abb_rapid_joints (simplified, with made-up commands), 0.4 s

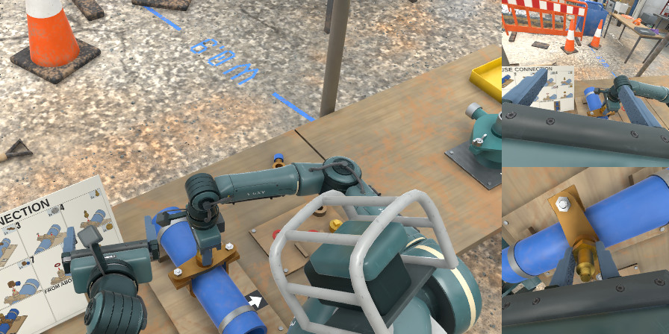R joints 93 3 -84 77 -89 96 -3, 460 61 161, 1 2 -100, 98 -21 1, 32. L joints 25 98 44 124 -72 72 29, 330 291 535, 90 -33 -29, -35 -94 -1, 110. Torso joints 340. Base. Camera -317 457 1327, 58 -39 -71, -54 -84 2
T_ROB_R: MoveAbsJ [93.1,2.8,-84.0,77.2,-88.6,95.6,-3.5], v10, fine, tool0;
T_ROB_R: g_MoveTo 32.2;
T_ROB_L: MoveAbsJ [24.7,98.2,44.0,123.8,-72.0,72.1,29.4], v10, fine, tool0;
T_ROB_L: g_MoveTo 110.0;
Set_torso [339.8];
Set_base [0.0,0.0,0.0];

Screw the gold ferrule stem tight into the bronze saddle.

T_ROB_R: MoveAbsJ [92.7,3.0,-83.6,77.7,-89.3,96.0,45.9], v10, fine, tool0;
T_ROB_R: g_MoveTo 0.0;
T_ROB_L: MoveAbsJ [24.8,98.1,44.0,123.9,-72.1,72.1,29.5], v10, fine, tool0;
Set_base [0.1,0.0,0.0];
